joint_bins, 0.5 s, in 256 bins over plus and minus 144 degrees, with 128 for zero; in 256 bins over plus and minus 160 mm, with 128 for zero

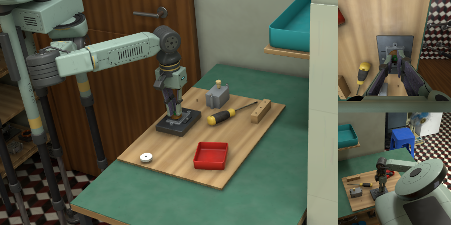R joints 65 106 -83 122 -73 87 148, 628 -13 78, 0 0 -100, -100 0 0, 12. Torso joints 611. Base. Camera 1503 -1283 1008, -49 70 -52, 85 52 -11

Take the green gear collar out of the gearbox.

128 129 130 127 130 129 128 19 128 128 128 128
